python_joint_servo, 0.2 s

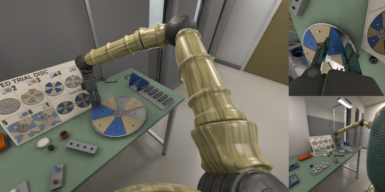R joints 113 28 55 91 -50 -78 -33, 735 -92 82, -35 6 -94, 92 -16 -35, 46. Torso joints 604. Base. Head -31 41. Camera 123 -44 611, 65 -39 -65, -52 -86 0
arm.servo_j([1.974, 0.491, 0.964, 1.588, -0.876, -1.370, -0.582])
arm.gripper.move(0.046)
torso.move(0.604)
base.move(0.000, 0.000, 0.000)
head.move(-0.543, 0.712)

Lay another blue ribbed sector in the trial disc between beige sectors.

arm.servo_j([1.958, 0.483, 0.957, 1.566, -0.880, -1.363, -0.597])
